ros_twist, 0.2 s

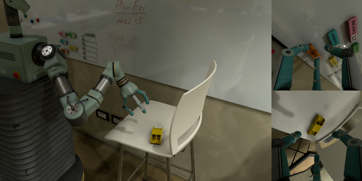R 127 -674 861, 11 -56 -82, 25 -79 57, 95, tips 0 -56 146, 48 28 146, -48 28 146. L 742 403 837, 94 -30 15, -15 2 99, 50, tips 0 33 147, 28 -16 147, -29 -16 147. Base. Camera -886 -1164 1521, 80 41 -44, 46 -89 0

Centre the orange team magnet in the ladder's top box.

right_twist: {linear: {x: 0.000, y: 0.000, z: 0.000}, angular: {x: 0.00, y: 0.00, z: 0.00}}
right_gripper: {position: 0.095}
right_thumb: {thumb_x: 0.000, thumb_y: 0.000, thumb_z: 0.000}
right_index: {index_x: 0.000, index_y: 0.000, index_z: 0.000}
right_middle: {middle_x: 0.000, middle_y: 0.000, middle_z: 0.000}
left_twist: {linear: {x: 0.002, y: 0.005, z: 0.004}, angular: {x: 0.01, y: -0.02, z: -0.02}}
left_gripper: {position: 0.050}
left_thumb: {thumb_x: 0.000, thumb_y: 0.000, thumb_z: 0.000}
left_index: {index_x: 0.000, index_y: 0.000, index_z: 0.000}
left_middle: {middle_x: 0.000, middle_y: 0.000, middle_z: 0.000}
cmd_vel: {linear: {x: 0.000, y: 0.000}, angular: {z: 0.00}}
